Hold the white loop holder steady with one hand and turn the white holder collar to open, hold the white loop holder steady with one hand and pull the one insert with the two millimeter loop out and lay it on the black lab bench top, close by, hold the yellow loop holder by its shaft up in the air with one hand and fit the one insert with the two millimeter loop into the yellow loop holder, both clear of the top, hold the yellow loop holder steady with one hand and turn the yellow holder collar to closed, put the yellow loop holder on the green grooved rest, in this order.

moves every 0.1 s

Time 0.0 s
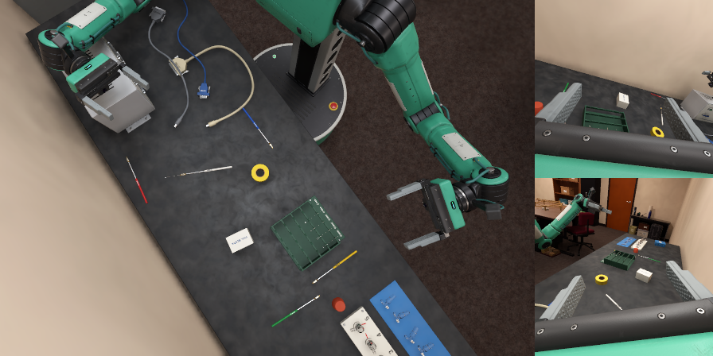C581 R414668326582506443448468421110e390709436 L570669253407508464463477590110e623729339

R500499502 L500499501
R500497501 L500497502
R500492501e500493499 L500491502e500492499
R500485501e501485499 L500484501e500485500
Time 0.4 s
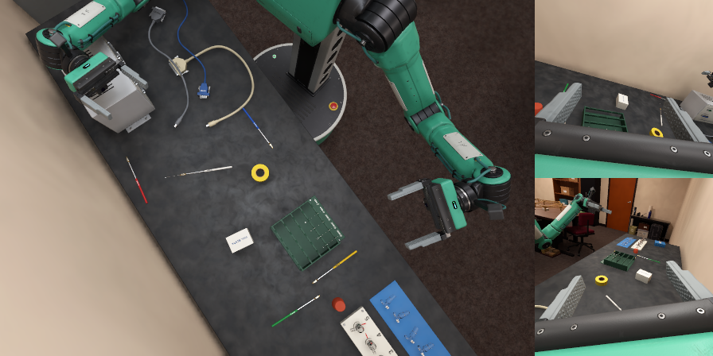C581 R414666325582506443448468421110e389708436 L570667253407508464463477590110e623728339

R500478502e500480499 L500478501e500479499
R501474502e499478498 L500474502e501477497
R501474502e499477498 L500474502e501477497
R500476501e499478499 L500476502e501478498
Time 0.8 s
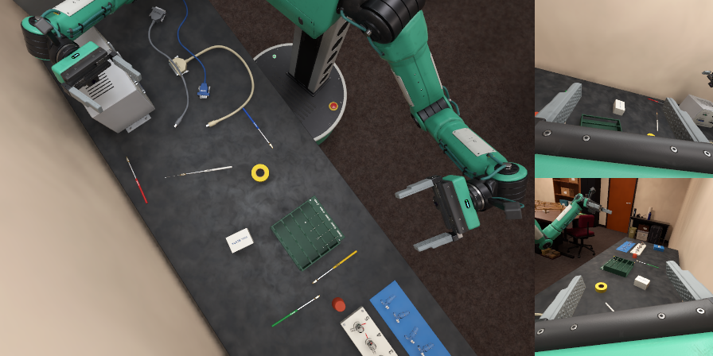C581 R414655326582507443448467421110e389698436 L570657253407508464463477590110e623718338

R500480501e500480499 L500479501e500480500
R500481502e501481500 L500480501e499480500
R500479502e501480499 L500478502e499479500
R500477502e500478499 L500477502e500478499
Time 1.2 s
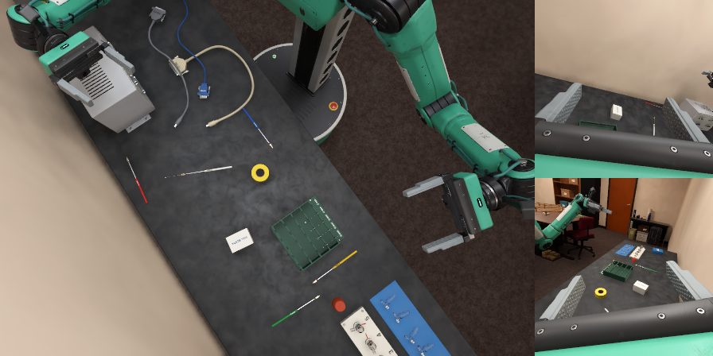C581 R414646326582506443448468421110e389689436 L570647253407508464463477590110e623709338

R500478501e500479499 L500478502e500479500
R500480501e500480499 L500479501e500480500
R500480502e500480499 L500479501e500480500
R500482502e501481500 L500482502e499481501
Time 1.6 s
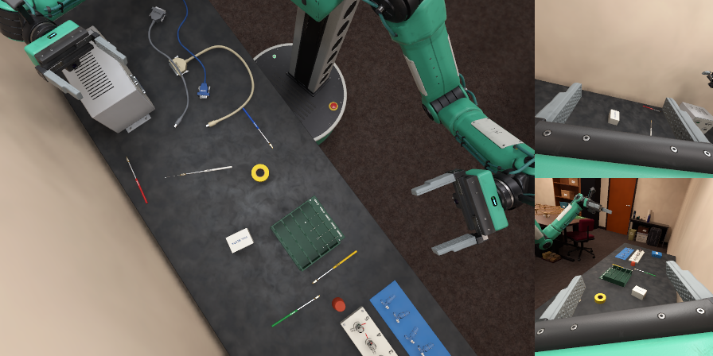C581 R414638326582506443448468421110e389680436 L570639253407508464463477590110e623700338

R500488502e502486501 L500488502e498486503
hold
hold
hold
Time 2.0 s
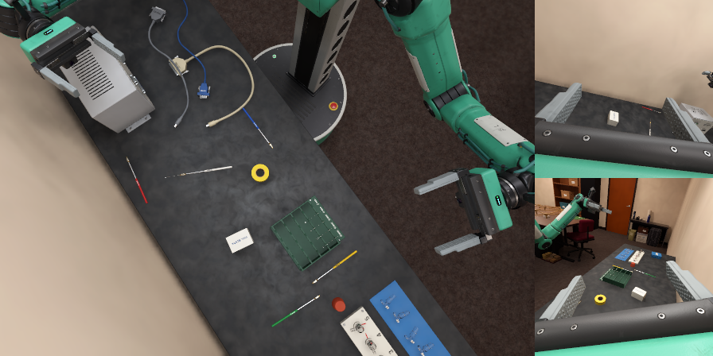C581 R414636326582506443448468421110e390677436 L570637253407508464463477590110e623697340

hold
L501498502
R500499502 L498499503
R501500501502500498500 L491501505500501498500
R501502500505500496460 L481503508500501497460
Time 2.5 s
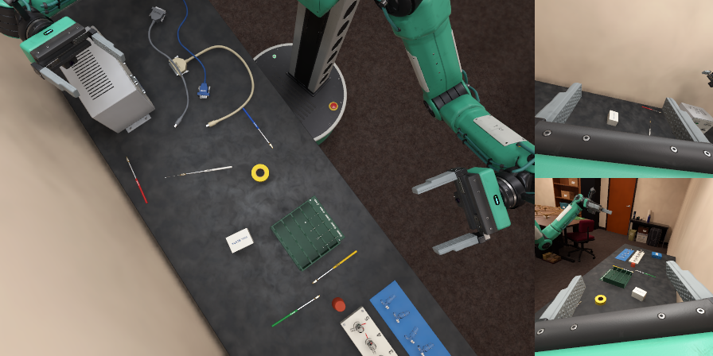C581 R414636326582506443447469421110e390677436 L568637254407509464463477590110e623696340

R502504499509500494460 L468505512499502495460
R503505499512500492460 L458508516499503493463
R504505499514501490460 L453511518500503491500
R504506498515501489463 L452513518500503491500
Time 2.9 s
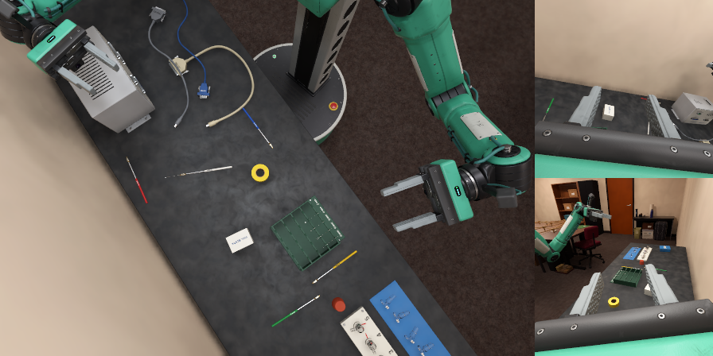C581 R415638324583506444445486417057e389676437 L554641258407516467464480591060e624696340

R504506498514500490500 L452515518499504492500
R504506498514500490500 L452518518500504492500
R504506498514501490500 L453519517500503492500
R503506498515501490500 L454520517499503492500
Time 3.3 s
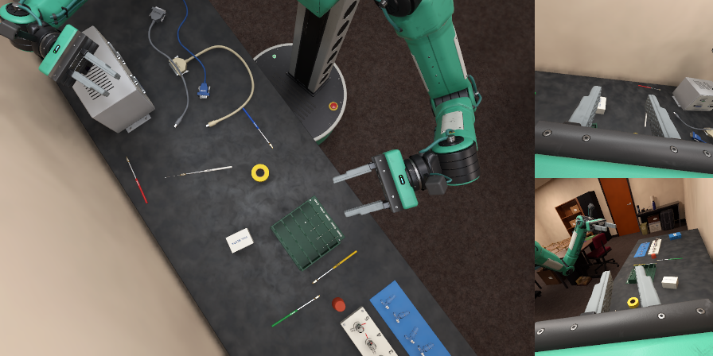C581 R417642323583505445445517418031e389676437 L530650266408529472467485593060e625693336

R504507498515500490500 L455523517499503492500
R504506498514500490500 L456525517500503492500
R505506498515500490500 L456527517500503492500e490496477
R504506498515500490500 L456527516500503492500e485499476
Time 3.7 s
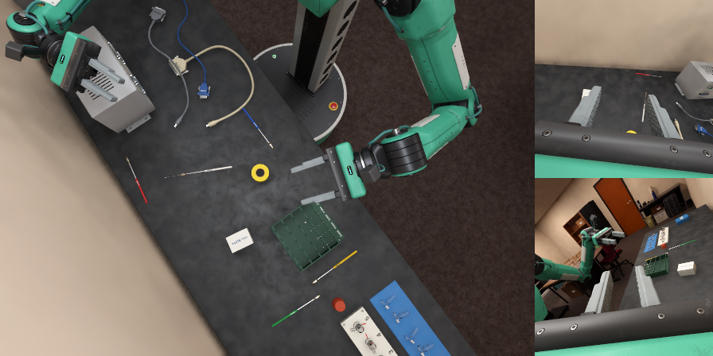C581 R419645321584505446450543425031e388675437 L510661273411540476470490595060e623691328

R504506498515500490500 L458528515500503493500
R504506498515500491500 L459530515500503493500
R504506498515500491500 L459532515500503493500
R504506497515500490500 L459533514499503492500
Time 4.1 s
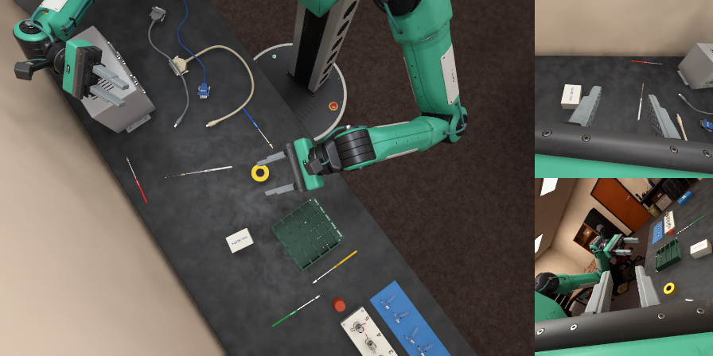C581 R421648320585505448457564436031e388674436 L494672279415548480473492596060e613693319

R504506497515500490500 L460534514499503492500
R505506498515501491500 L461534514500503493500
R505506498515501491500 L462534514500503494500
R505506498515500491500 L463534513500503494500
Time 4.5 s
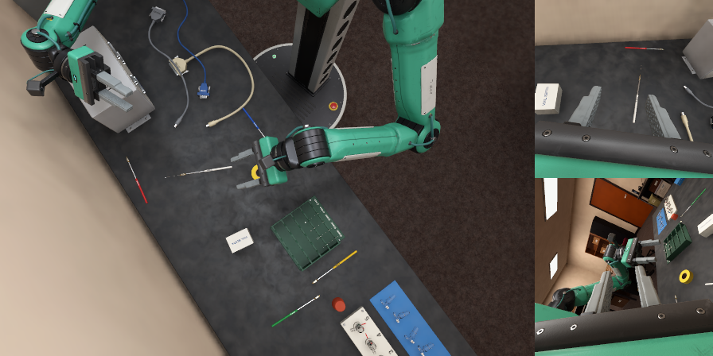C581 R423651318585504448469584456031e388673436 L474689285420558484478496597060e598699316

R504506498514500491500 L464536513500502493500
R504506498514500491500 L464537513500502493500
R504506498515500491500 L464538513499503494500
R505506497515500491500 L465538513499503494500
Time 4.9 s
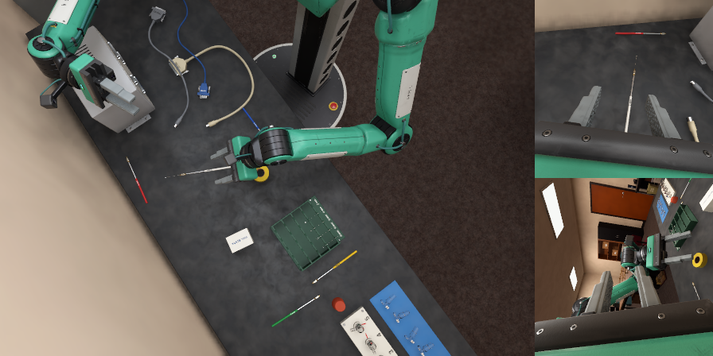C581 R424654316586504450482595476031e387672435 L458706291426565487481498598060e582705317

R505506497515500491500 L468537512500502494500
R505505498513500492500 L471532510500502495500
R503503499509500494500 L479524508500501497500
R502502500506500497500 L488514506500501498500
